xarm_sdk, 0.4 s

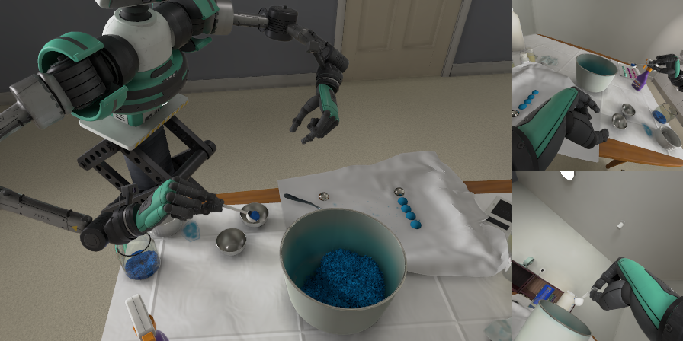R 490 -336 253, 86 43 -28, 24 16 96, 0, tips 16 40 124, 17 50 125, 6 45 63, -10 43 56, -22 42 51. L 510 12 186, -46 -64 -61, -82 58 1, 22, tips 15 -21 124, 15 -73 126, 7 -43 74, -10 -40 66, -22 -39 60. Camera 805 -730 763, -38 65 -66, 89 46 -5
right.set_servo_cartesian([490.3, -336.2, 253.4, 106.6, 2.2, 117.5])
right.set_gripper_position(0)
right.move_thumb(15.9, 39.6, 123.9)
right.move_index(17.2, 50.3, 125.3)
right.move_middle(6.3, 45.3, 62.5)
right.move_ring(-10.2, 42.9, 56.1)
right.move_little(-21.9, 41.5, 50.9)
left.set_servo_cartesian([509.7, 11.7, 185.7, 178.6, -52.3, -124.0])
left.set_gripper_position(194)
left.move_thumb(15.3, -21.2, 124.4)
left.move_index(15.1, -72.8, 125.6)
left.move_middle(6.6, -43.5, 74.0)
left.move_ring(-10.0, -39.9, 66.1)
left.move_little(-21.7, -38.7, 59.9)

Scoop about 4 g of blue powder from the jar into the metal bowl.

right.set_servo_cartesian([567.7, -294.7, 242.7, 111.5, 22.3, 115.7])
right.move_thumb(19.2, 55.6, 117.9)
right.move_index(19.8, 33.8, 118.2)
right.move_middle(6.3, 45.3, 62.4)
right.move_ring(-10.6, 42.4, 55.8)
right.move_little(-21.5, 41.5, 50.8)
left.set_servo_cartesian([510.1, 11.8, 185.5, 178.6, -52.4, -124.0])
left.set_gripper_position(196)
left.move_thumb(15.4, -20.7, 124.3)
left.move_index(15.0, -72.5, 125.6)
left.move_middle(6.5, -43.4, 73.4)
left.move_ring(-10.1, -39.9, 66.2)
left.move_little(-21.4, -38.8, 60.0)
